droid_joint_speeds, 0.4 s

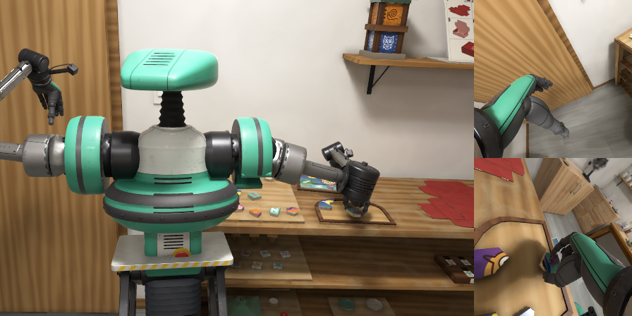R joints -31 72 37 95 48 -113 129, 277 -645 43, -2 -1 -100, -77 -64 2, 28, tips 15 17 124, 15 76 126, 7 45 62, -10 42 56, -22 42 51. L joints 88 88 -44 115 87 -88 27, 446 373 329, 1 0 -100, -100 0 -1, 96, tips 15 12 123, 21 -106 124, 4 -106 125, -13 -107 122, -28 -104 102. Torso joints 216. Base. Camera -942 15 681, 93 -17 -33, -16 -99 5

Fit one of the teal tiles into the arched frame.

[0.01, 0.03, -0.05, -0.03, 0.01, 0.03, 0.02, 0.87, 0.000, 0.000, 0.000, 0.000, 0.000, 0.000, 0.000, 0.000, 0.000, 0.000, 0.000, 0.000, 0.000, 0.000, 0.000, 0.00, 0.00, 0.00, 0.00, 0.00, 0.00, 0.00, 0.00, 0.000, 0.000, 0.000, 0.000, 0.000, 0.000, 0.000, 0.000, 0.000, 0.000, 0.000, 0.000, 0.000, 0.000, 0.000, 0.000, 0.000, 0.000, 0.000]
